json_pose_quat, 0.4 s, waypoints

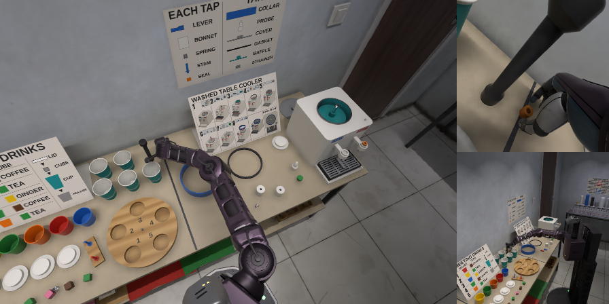R 688 -361 18, 9 -5 -99, 86 -50 10, 19, tips 12 17 104, 12 62 105, 6 36 63, -9 34 55, -18 33 49. Base. Camera 93 -40 988, 30 -44 -85, -81 -59 2
{"arm": {"position": [0.688, -0.361, 0.018], "rotation": [0.044, 0.864, 0.500, 0.026], "gripper": 0.019, "thumb": [0.012, 0.017, 0.104], "index": [0.012, 0.062, 0.105], "middle": [0.006, 0.036, 0.063], "ring": [-0.009, 0.034, 0.055], "little": [-0.018, 0.033, 0.049]}, "base": [0.000, 0.000, 0.000]}

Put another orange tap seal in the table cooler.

{"arm": {"gripper": 0.011, "thumb": [0.013, 0.022, 0.104], "index": [0.013, 0.054, 0.105], "little": [-0.017, 0.032, 0.050]}}
